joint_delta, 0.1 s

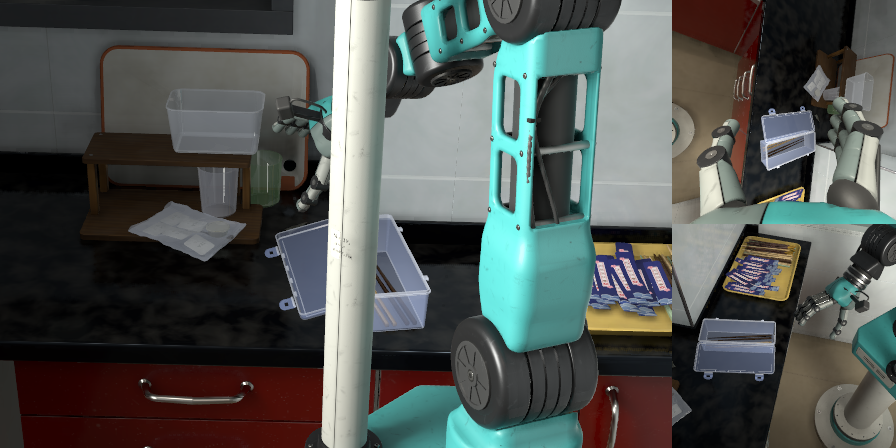R joints -67 -1 130 -18 11 12, 101 423 335, -4 67 -74, 44 68 58, 97, tips 0 -56 123, 19 56 124, 0 56 124, -19 56 124. Camera -815 -529 924, 64 62 -45, 70 -71 3

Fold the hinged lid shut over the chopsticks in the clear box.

R477564431566533334492t500506499i500496499m500496499r500496499
